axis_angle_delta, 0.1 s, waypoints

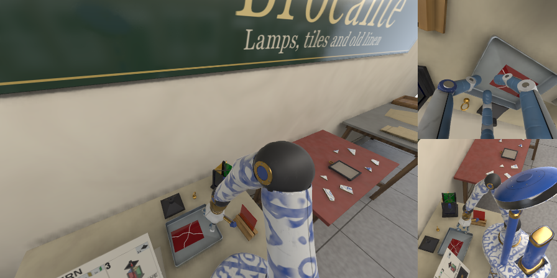R 349 203 100, 8 15 -99, -58 81 8, 27, tips 0 -21 146, 19 11 146, -18 10 146. Base. Camera 27 165 826, 80 13 -58, 16 -99 0

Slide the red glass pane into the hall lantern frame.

position: 0.8 -4.9 3.5; rotation: -0.43 -0.90 0.04 4.3; gripper: 1.9; thumb: 0.0 0.2 0.0; index: -0.3 -0.2 0.0; middle: 0.3 -0.1 0.0
base: 0.0 0.0 0.0
